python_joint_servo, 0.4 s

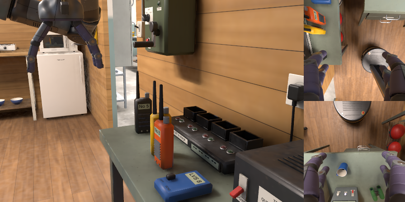R joints 92 26 -83 99 93 -98 -17, 617 17 282, 0 0 -100, 0 100 0, 151, tips 22 -87 176, 22 87 176, -22 87 176, -22 -87 176. L joints -13 69 33 112 -103 115 -80, 445 463 269, 0 0 -100, 0 -100 0, 151, tips 22 88 176, 22 -88 176, -22 -88 176, -22 88 176. Torso joints 665. Camera 1254 396 364, -90 35 -25, 37 93 -1
right.servo_j([1.604, 0.446, -1.447, 1.722, 1.621, -1.703, -0.289])
right.gripper.move(0.151)
right.move_thumb(0.022, -0.087, 0.176)
right.move_index(0.022, 0.087, 0.176)
right.move_middle(-0.022, 0.087, 0.176)
right.move_ring(-0.022, -0.087, 0.176)
left.servo_j([-0.222, 1.201, 0.582, 1.954, -1.803, 2.010, -1.389])
left.gripper.move(0.151)
left.move_thumb(0.022, 0.088, 0.176)
left.move_index(0.022, -0.088, 0.176)
left.move_middle(-0.022, -0.088, 0.176)
left.move_ring(-0.022, 0.088, 0.176)
torso.move(0.665)

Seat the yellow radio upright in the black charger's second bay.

right.servo_j([1.602, 0.446, -1.448, 1.723, 1.619, -1.701, -0.288])
left.servo_j([-0.259, 1.208, 0.614, 1.929, -1.800, 1.988, -1.428])
left.gripper.move(0.138)
left.move_thumb(0.022, 0.076, 0.176)
left.move_index(0.022, -0.076, 0.176)
left.move_middle(-0.022, -0.076, 0.176)
left.move_ring(-0.022, 0.076, 0.176)
torso.move(0.667)
